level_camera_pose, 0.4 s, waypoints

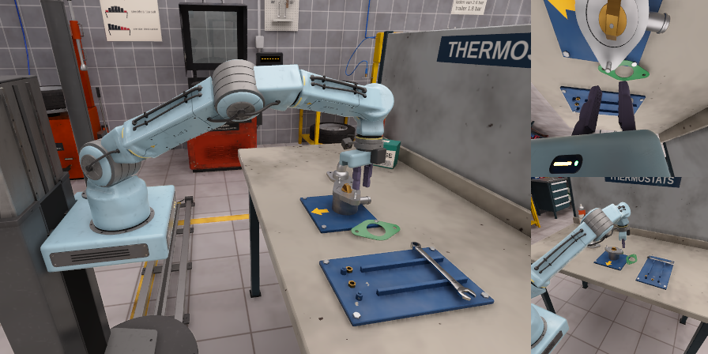R 255 322 724, 1 99 -10, 85 4 53, 26. Base. Camera 440, 0 39 92, 100 0 0
R564581431501599490585504553026 B500500500

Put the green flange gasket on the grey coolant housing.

R566581427499600500600500491026
